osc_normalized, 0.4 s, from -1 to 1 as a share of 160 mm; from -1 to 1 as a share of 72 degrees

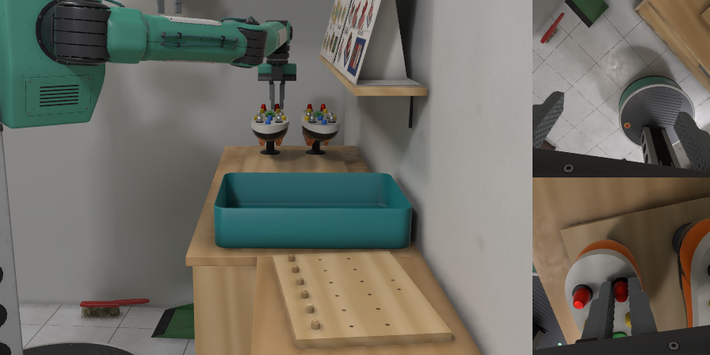R 740 57 163, 0 0 -100, 82 -57 0, 15. L 552 374 436, 0 0 -100, 0 -100 0, 110. Base. Camera -349 -1545 431, 53 81 -24, 84 -55 0

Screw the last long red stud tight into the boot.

[-0.001, 0.002, 0.000, 0.002, -0.006, -0.637, 1.00, 0.000, 0.000, 0.000, 0.000, 0.000, 0.000, -1.00, 0.000, 0.000, 0.000]
